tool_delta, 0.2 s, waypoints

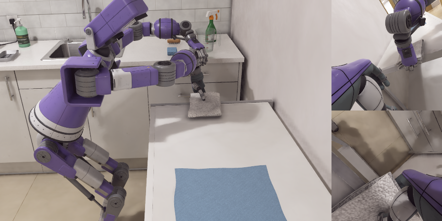R 163 701 1498, 35 59 -73, 6 77 64, 36, tips 16 25 123, 21 73 125, 4 79 124, -12 78 122. L 157 599 1762, 13 97 -23, -47 26 84, 45, tips 15 -17 125, 21 -77 126, 4 -77 125, -12 -77 121. Camera 712, -1 45 89, 100 3 0

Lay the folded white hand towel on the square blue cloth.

R498499495498500501476t501513497i500489499m500490500r500489500 L501500500500500501501t500500500i500501500m500500500r500500500
